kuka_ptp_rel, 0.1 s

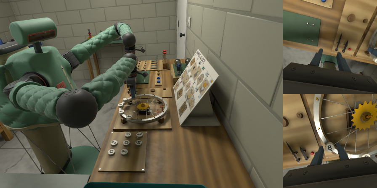R joints 103 37 -95 123 -80 87 -96, 602 -42 59, 0 0 -100, 2 -100 0, 41. L joints 116 51 -101 129 108 -88 77, 572 167 129, 0 0 -100, 2 -100 0, 45. Torso joints 511. Base. Camera 780 -947 559, -13 87 -48, 99 10 -8

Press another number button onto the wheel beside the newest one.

R: GRIP(44.8)
